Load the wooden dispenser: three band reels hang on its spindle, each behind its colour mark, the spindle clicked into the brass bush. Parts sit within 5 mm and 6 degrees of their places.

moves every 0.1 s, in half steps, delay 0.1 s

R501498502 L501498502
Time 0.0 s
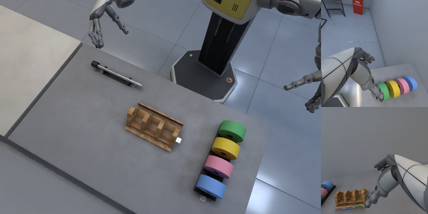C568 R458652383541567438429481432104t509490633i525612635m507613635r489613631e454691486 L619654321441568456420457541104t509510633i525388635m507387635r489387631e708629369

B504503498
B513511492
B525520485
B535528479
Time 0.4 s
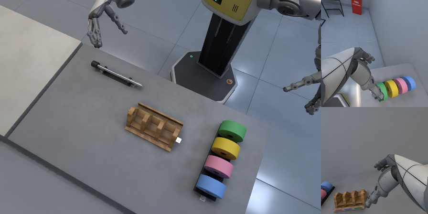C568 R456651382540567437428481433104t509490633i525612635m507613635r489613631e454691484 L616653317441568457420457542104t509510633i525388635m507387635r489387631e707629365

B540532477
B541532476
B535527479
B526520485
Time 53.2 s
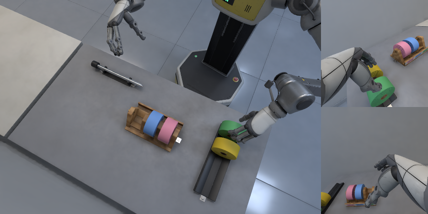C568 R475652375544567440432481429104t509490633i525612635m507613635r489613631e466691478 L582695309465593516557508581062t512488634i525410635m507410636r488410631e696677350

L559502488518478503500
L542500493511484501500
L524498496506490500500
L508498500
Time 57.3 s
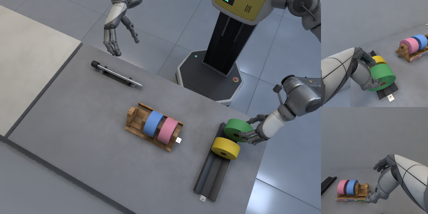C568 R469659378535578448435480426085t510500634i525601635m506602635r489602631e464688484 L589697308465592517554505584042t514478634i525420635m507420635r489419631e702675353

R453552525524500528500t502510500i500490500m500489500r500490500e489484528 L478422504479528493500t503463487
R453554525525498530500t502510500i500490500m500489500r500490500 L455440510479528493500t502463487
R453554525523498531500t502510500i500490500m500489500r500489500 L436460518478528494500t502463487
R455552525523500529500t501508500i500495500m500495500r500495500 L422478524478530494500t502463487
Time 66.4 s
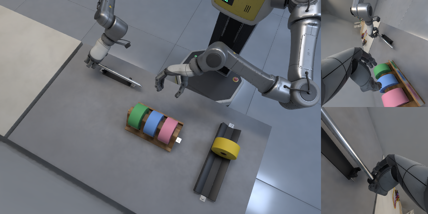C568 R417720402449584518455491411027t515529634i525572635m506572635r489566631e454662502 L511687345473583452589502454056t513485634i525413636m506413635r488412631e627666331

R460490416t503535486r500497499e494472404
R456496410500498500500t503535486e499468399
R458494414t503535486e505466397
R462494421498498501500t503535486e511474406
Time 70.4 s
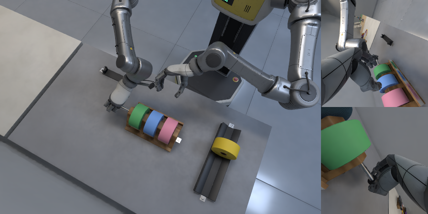C568 R450717343454588514456491411030t515527634i525572636m506573635r488566631e466651442 L511687345473583452589502454056t513485634i525413636m506413635r488412631e627666331

Rt500500499i500502500m500501500r500502500
Rt500497499i500505500m500505499r500505500
Rt499495500i500505500m500505500r500509500
Rt499496500r500509500
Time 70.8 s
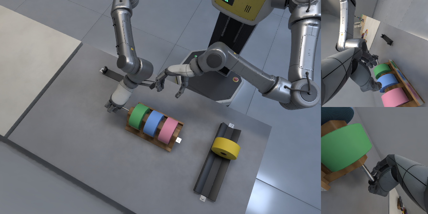C568 R451717343454588514456491411034t514525634i525575635m506576635r488569631e467651442 L511687345473583452589502454056t513485634i525413636m506413635r488412631e627666331

Rt500499500m500500501
Rt500501500m500499500
hold
hold
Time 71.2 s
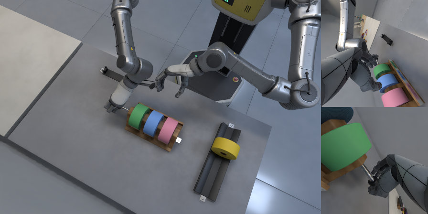C568 R450717343454588514456491411040t514522634i525578635m506578636r488578631e466651442 L511687345473583452589502454056t513485634i525413636m506413635r488412631e627666331

hold
hold
R501498502
hold
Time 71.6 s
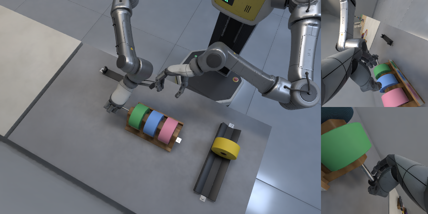C568 R450717343454588514456491411039t514523634i525578635m506578635r488578631e466651442 L511687345473583452589502454056t513485634i525413636m506413635r488412631e627666331

hold
hold
hold
hold
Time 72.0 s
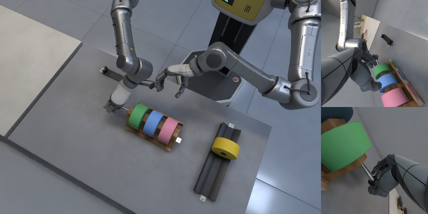C568 R450717343454588514456491411039t514523634i525578635m506578635r488578631e466651442 L511687345473583452589502454056t513485634i525413636m506413635r488412631e627666331

hold
hold
hold
hold
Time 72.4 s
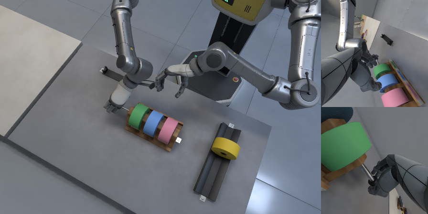C568 R450717343454588514456491411039t514523634i525578635m506578635r488578631e466651442 L511687345473583452589502454056t513485634i525413636m506413635r488412631e627666331

hold
hold
hold
hold
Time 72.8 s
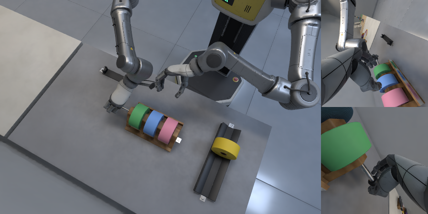C568 R450717343454588514456491411039t514523634i525578635m506578635r488578631e466651442 L511687345473583452589502454056t513485634i525413636m506413635r488412631e627666331

hold
hold
hold
hold
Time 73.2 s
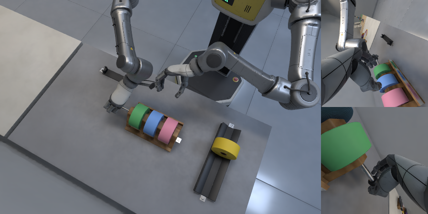C568 R450717343454588514456491411039t514523634i525578635m506578635r488578631e466651442 L511687345473583452589502454056t513485634i525413636m506413635r488412631e627666331

hold
hold
hold
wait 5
R494496508493498498500e492514517
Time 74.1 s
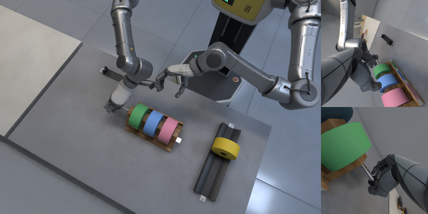C568 R450717343454588514456491411039t514523634i525578635m506578635r488578631e466651442 L511687345473583452589502454056t513485634i525413636m506413635r488412631e627666331

R485496513483498492500
R474498520476498488500
R471498523471496485500
R469496523466494482500
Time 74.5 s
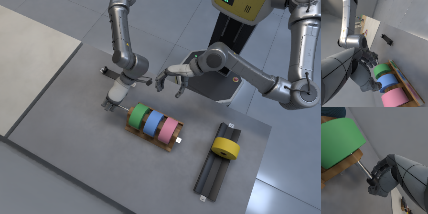C568 R447717345458591504456484411039t514523634i525578635m506578635r488578631e463653449 L511687345473583452589502454056t513485634i525413636m506413635r488412631e627666331

R469496523466496482500t500498500i500502500m500502500r501503500
R470496519466496482500t499496500i500504500m500505500r501505500
R474494511466496482500r500504500
R478490504466496482500
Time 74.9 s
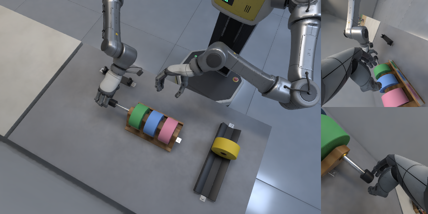C568 R441717348471594480456469416043t514521634i525580635m506580635r489581631e457657465 L511687345473583452589502454056t513485634i525413636m506413635r488412631e627666331

R483488498467494484500
R488486493467494484500
R491486490469496484500
R499488490473498487500
